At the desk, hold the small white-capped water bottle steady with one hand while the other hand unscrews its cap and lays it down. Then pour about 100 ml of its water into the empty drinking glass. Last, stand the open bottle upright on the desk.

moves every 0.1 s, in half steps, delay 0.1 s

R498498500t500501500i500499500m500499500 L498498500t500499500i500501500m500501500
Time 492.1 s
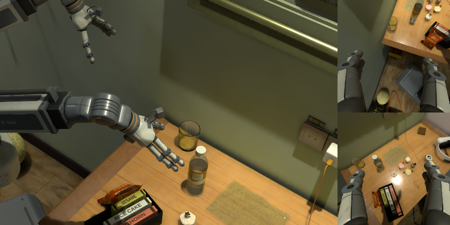C546 R517783493567572518530496405126t500425646i512574647m488574647e453748489 L461788604551585485466504406126t500575645i512426647m488426647e407746607

R499500504498498500500t500509500i500491500m500491500 L498498500502504500500t500491500i500509500m500509500
R500504508496496501500t500512500i500488500m500488500 L498498500504508499500t500488500i500512500m500512500
R499512516490494502500t500511500i500489500m500489500 L498498500508516498500t500489500i500511500m500511500
R500522527484488503500t500508499i500490499m500490499 L498498500512522497500t500492500i500511500m500511500
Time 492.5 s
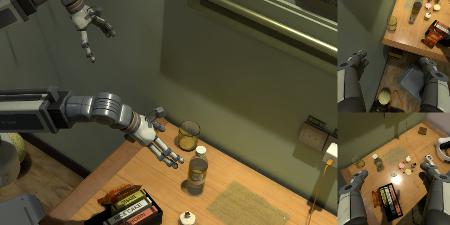C546 R517784494567572518532495405112t500435646i512564647m488564647e453748490 L461788604551585485463506407112t500565646i512436647m488436647e407746607

R500532539476482503500t500507500i500491500m500491500 L498498500518534496500t500493500i500511500m500511500
R502538547468474505500t500506500i500496500m500496500 L498498500521544495500t500494500i500511500m500511500
R503542551460468507500t500503500 L500498502525554494500t500494500i500511500m500511500
R505544552453464510500t500503501i500493500m500493500 L500498502529560494500t500494500i500511500m500511500
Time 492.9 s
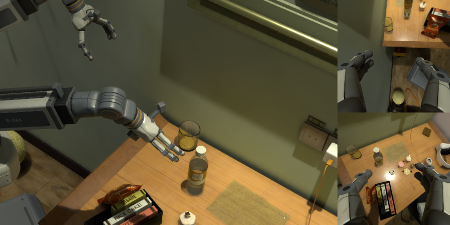C546 R517791502562577514545479413095t500443646i512555647m488555647e455751497 L461788604549585483442518421091t500557646i512448647m488448647e408745608

R504546554449462511500t500499500i500498500m500498500 L498498500533564493500t500493500i500511500m500511500
R503542553449462509500t500501500 L498498500533566491500t500492500i500511500m500511500
R503542551449460509500t500515500i500490500m500490500 L498496500533568493500t500491500i500505500m500505500
R502540549449460509500t500502500i500501500m500501500 L500496500533568493500t500491500i500505500m500505500
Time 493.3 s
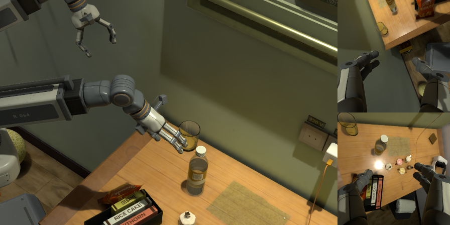C546 R518800512555584501567457439091t500444646i512552647m488552647e460755510 L461788604546587481416536459071t500549646i512461647m488461647e410744609

R502540547449460511500t500506500i500495500m500495500 L500496500533568493500t500491500i500504500m500504500
R502538547449460511500t500494499i500505500m500505500 L498498500533566493500t500491500
R502538547449460511500 L498498500533566493500t500497499i500504499m500504499
R502538545449460509500 L498498498535568492500t500487498i500512498m500512498
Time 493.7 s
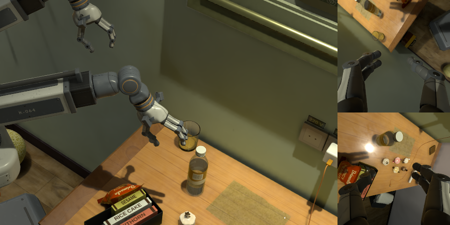C546 R519809521550585485582448478084t500449646i512550647m488550647e463760525 L461788605542589481411544509056t500538646i512465647m488465647e413743610

R502538545449462509500 L498498500535568492500t500496499i500503499m500503499
R502540547449462509500 L500496498533566491500t500499500i500498500m500498500
R502540547449460509500 L500496498533566493500i500494501m500494501
R502542547449460509500 L498498498533568493500
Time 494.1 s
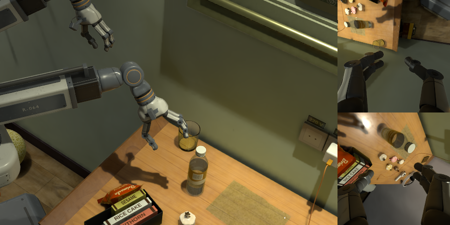C546 R520817530551580469586453519089t500446645i512552647m488552647e465769540 L461788604539591483429541557047t500533645i512469646m488469646e415742609

R502544547449460511500 L498498500533568493500
R504548548449460511500 L498498500533566493500
R506554548449460509500 L500496500533566493500
R511560549451462509500 L498496498533566493500
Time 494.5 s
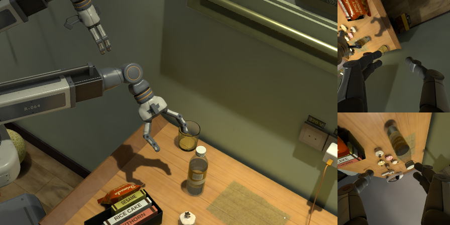C546 R521827539556571457578473556089t500446645i512552647m488552647e464780553 L461788605536592487466526590051t500535645i512466647m488466647e416741607

R516564546455464508500 L498498498533564491500
R521566538461468508500 L498498498529558492500
R523560522473478506500 L498498498525548494500
R526548509 L498498498520538496500
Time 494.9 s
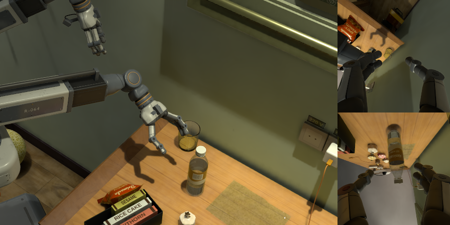C546 R525840547563560451563498578089t500446645i512552647m488552647e465796564 L461788605537592491508506599052t500535645i512466647m488466647e416741605

R522532497 L498498498514528497500
R515520493 L498498498510520498500
R508508492 L498498498506512499500
hold
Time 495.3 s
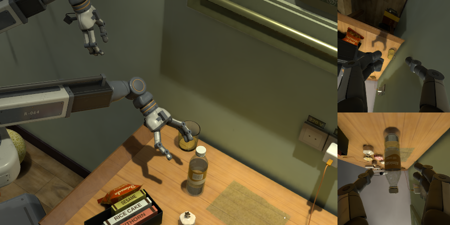C546 R529846547564559450561500579089t500446645i512552647m488552647e468804566 L461788605537592493526497596052t500535645i512466647m488466647e415741604

hold
hold
R498496500
hold
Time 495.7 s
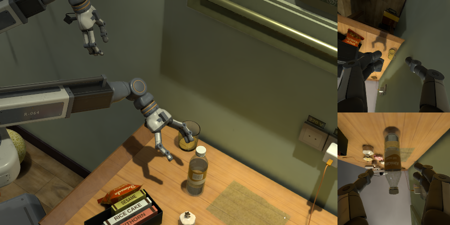C546 R529847547564559451561500579089t500446645i512552647m488552647e469804565 L461788604537592493527496596052t500535645i512466647m488466647e415741604

R496494501 L498496500
L498494498
hold
hold
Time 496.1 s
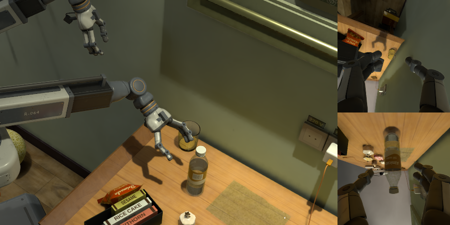C546 R529846547564559451561500579089t500446645i512552647m488552647e469804565 L461788604538592493527496596052t500535645i512466647m488466647e415741604

L498498500
hold
hold
R501500496
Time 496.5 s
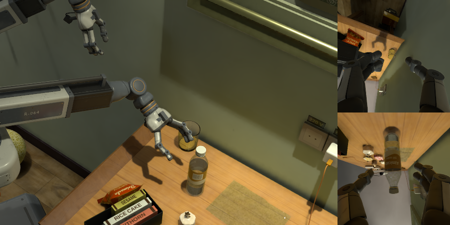C546 R529846547564559451561500579089t500446645i512552647m488552647e469804565 L461788604537592493527496596052t500535645i512466647m488466647e415741604

R507504492
R515514484
R522522477t500507500i500497500m500497500
R532532468t500508500i500496500m500496500
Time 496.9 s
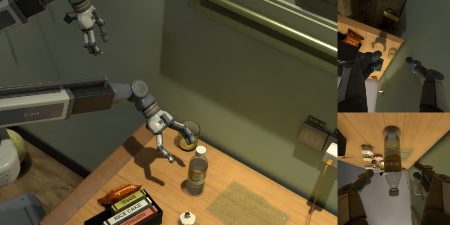C546 R531848545564559451561500579089t500446645i512552647m488552647e470805564 L461788604537592493527496596052t500535645i512466647m488466647e415741604

R539538463t500506500
R544540460t500502500i500496500m500496500
R543540462i500496500m500496500
R538534467i500496500m500496500
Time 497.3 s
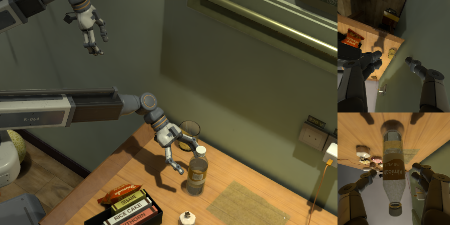C546 R540857537564559451561500579077t500453646i512547647m488547647e479813558 L461788604537592493527496596052t500535645i512466647m488466647e415741604

R531526475t500502500i500496500m500496500
R521518483t500503500i500496500m500496500
R512510489t500503500i500496500m500496500
Rt500503500i500496500m500496500
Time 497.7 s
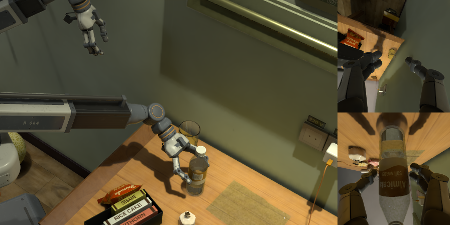C546 R545862533564559451561500579072t500455645i512543647m488543647e484817555 L461788604537592493527496596052t500535645i512466647m488466647e415741604

R500498498t500504500i500495500m500495500
Rt500505500i500495500m500495500
Rt500505500i500495500m500495500 L498498498
Rt500505500i500495500m500495500 L503498493500502500500
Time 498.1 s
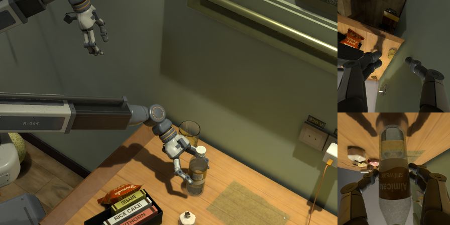C546 R546862533564559451561500579062t500459645i512538647m488538647e484818555 L461788604537592493527496596052t500535645i512466647m488466647e415741604

Rt500505500i500499500m500495500 L507500486502506502500
Rt500500499m500494500 L516500478502512502500
R498496500t500501500i500499500m500499500 L524502468503516503500
R498490500t500506499i500494499m500496499 L533502456505524503500
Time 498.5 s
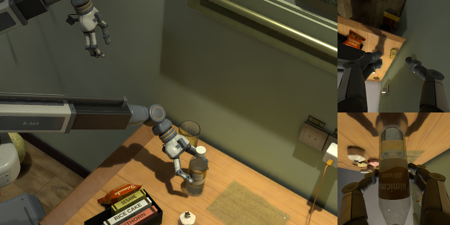C546 R546862533564559451561500579058t500461645i512537647m488534647e484818555 L463788601536593492532496595052t500535645i512466647m488466647e417741602

R496484501t500513498i500491498m500493498 L543504444507534505500
R488472503t500515498i500489498m500490498 L553506431509544504500
R477464507 L561508423511550504500
R460462513498496498500t500514497i500489498m500489498 L564508417513556503500
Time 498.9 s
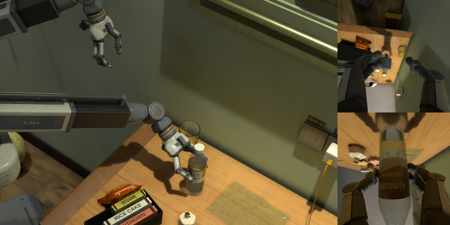C546 R544858533564559451561500579054t500464645i512535647m488534647e482814555 L474790587530595489558491581052t500535645i512466647m488466647e432741593

R441466519495492497500 L566508416513558503500
R422474527492486493500i500488498 L566510416513558503500
R411480532490482492500 L566510416513558501500
R404484531488480492500 L564514417511556502500
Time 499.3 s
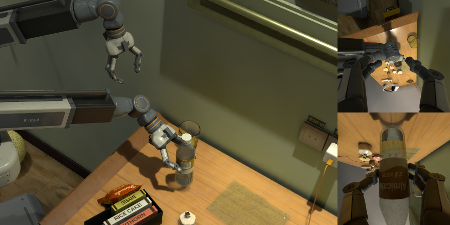C546 R530853538570555454554502584053t500464645i512535646m488533646e466811556 L488793570522597487585487550052t500535645i512466647m488466647e450741580

R406484531489480494500 L561520421509552504500
R414486529490482494500 L553530431507542505500
R424488527493484495500 L543538444505534505500
R437490522493488497500 L529538463505524505500
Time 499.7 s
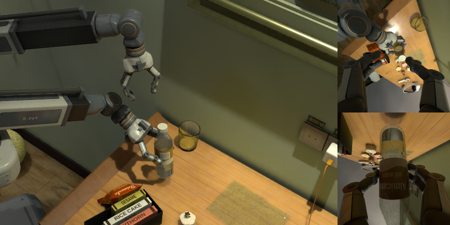C546 R515851544577549459544505590052t500464645i512535646m488533646e450811557 L498798557516598487596488524052t500535645i512466647m488466647e462743571

R450492517496492499500 L517534476503516505500
R468494511498496498500 L508528488501510504500
R479494507 L503520493501506504500
L500508498
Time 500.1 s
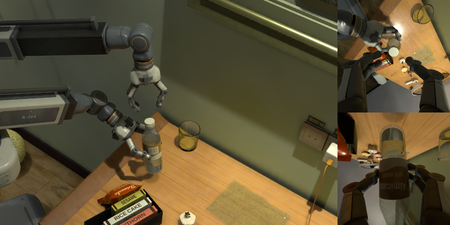C546 R507850547580547462539507592052t500464645i512535646m488533646e439811557 L501805553511599487599491512052t500535645i512466647m488466647e470749565

R494496501
hold
hold
hold
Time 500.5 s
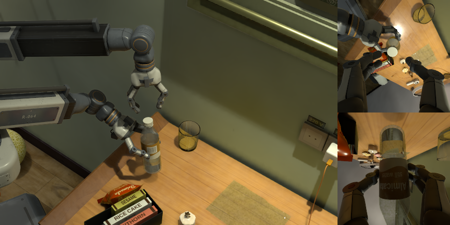C546 R506850547580547462539507592052t500464645i512535646m488533646e438811557 L502806553510599488599492512052t500535645i512466647m488466647e471750565

L498500498t500496500i500504500m500504500
L498504498i500503500m500503500
L497512497500500498500t500487497i500510498m500510498
L497518495t500497500i500503500m500503500
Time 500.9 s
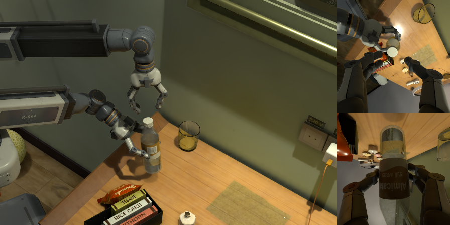C546 R506850547580547462539507592052t500464645i512535646m488533646e438811557 L502807553510599488599492512046t500532645i512469647m488469647e471750565

L496526493499500496500t500489497i500510498m500510498
L498532492499500496500t500504502i500498501m500498501
L498536492499500496500t500504501
L501536494
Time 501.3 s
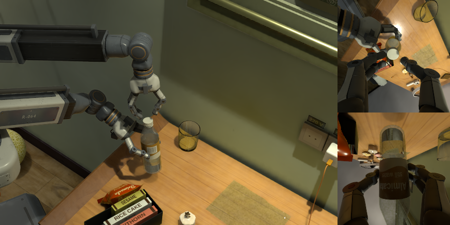C546 R506850547580547462540507592052t500464645i512535646m488533646e438811557 L502813551512598487599490512034t500525644i512474646m488474646e470755564

L501530496
L502522498t500496500i500504500m500504500
L500514498i500505500m500505500
L500508498i500505500m500505500
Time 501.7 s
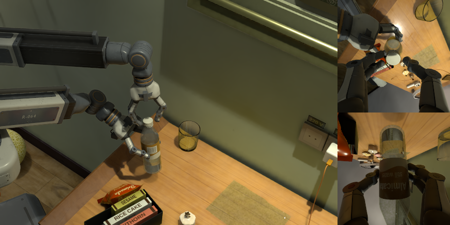C546 R506850547580547462540507592052t500464645i512535646m488533646e438811557 L502819550512598487599489512038t500528645i512473647m488473647e470761563

Lt500496500i500505500m500505500
Lt500496500i500505500m500505500
Lt500496500i500505500m500505500
Lt500501500i500501500m500505500
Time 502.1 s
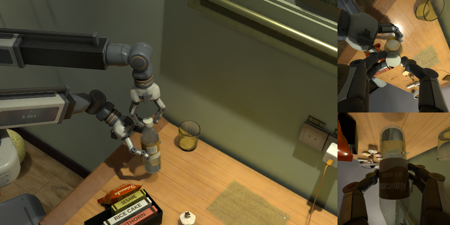C546 R506850547580547462540507592052t500464645i512535646m488533646e438811557 L502820550513598487599489512027t500523645i512478647m488479647e470762563

L498496500498490500500m500505500
L498496500497478503500t500495499i500505499m500503499
L498498500495458505500t500483494i500512496m500509496
L498498500492440508500t500481494i500512496m500510496
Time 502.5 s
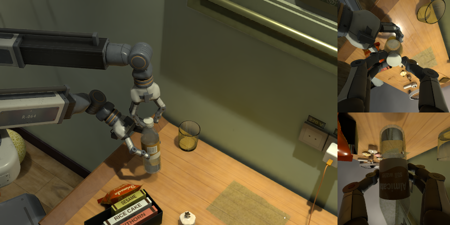C546 R506850547580547462539507592052t500464645i512535646m488533646e438811557 L502820550512598487597491522026t500523645i512480647m488481647e470762563

L498496500488414511500t500482493i500513495m500513495
L498496500486396513500t500480492i500516494m500515494
L498496500485384514500t500478490i500518493m500517493
L496496499485382514500
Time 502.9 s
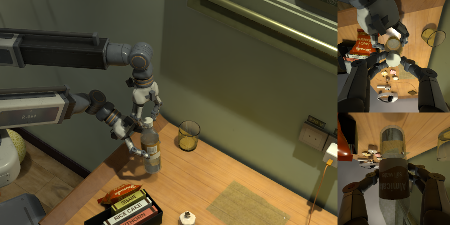C546 R506850547580547462539507592052t500464645i512535646m488533646e438811557 L502820550513598487560503580022t500521645i512480646m488482646e470762563

L496496501485382514500t500476489i500520492m500518493
L498494500485382516500t500475488i500521491m500519492
L498494500483382516500
L498496500483382516500
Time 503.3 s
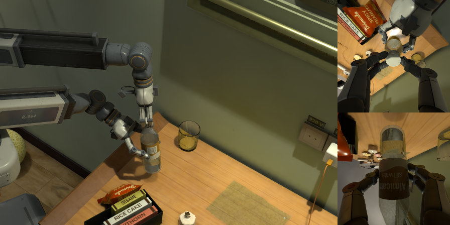C546 R506850547580547462539507592052t500464645i512535646m488533646e438811557 L502820550513598487493514599022t500520645i512480646m488482646e470762563

L496496501485382514500
L498496498485382514500
L498494498485382514500
L498494498483382516500
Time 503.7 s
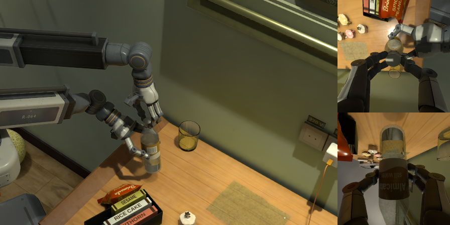C546 R506850547580547462539507592052t500464645i512534646m488533646e438811557 L502820550513598487423519561022t500520644i512480646m488482646e469762563

L498494500483382516500
L498496500485382514500
L498496500485384514500
L496496501485384514500
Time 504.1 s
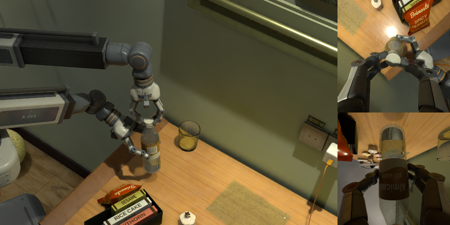C546 R506850547580547462539507592052t500464645i512534646m488533646e438811557 L502819550513598487404509474022t500520644i512480646m488482646e470762563

L496494501483382514500
L498494500485382514500
L498494500485382516500
L498496500485382516500
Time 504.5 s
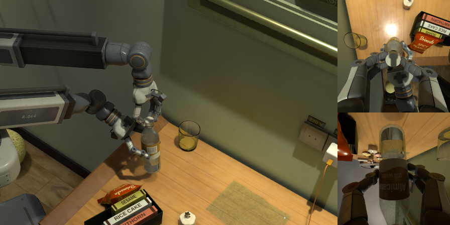C546 R506850547580547462539507592052t500464645i512534646m488533646e438811557 L502819550513598487452495413022t500520644i512480646m488482646e470761563

L498496500483382514500
L498494500485382514500
L498494500485382516500
L498494500485384516500
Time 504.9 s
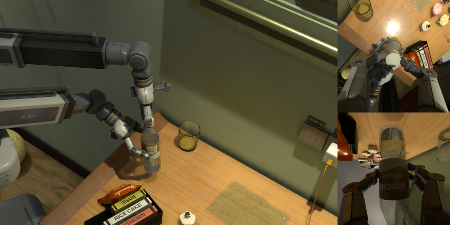C546 R506850547579547462539508592052t500464645i512534646m488533646e438811557 L502819550513598487521485403022t500520644i512480646m488482646e469761563

L496494501485394514500
L496494501488408511500
L496494501492428508500
L498494500493448506500
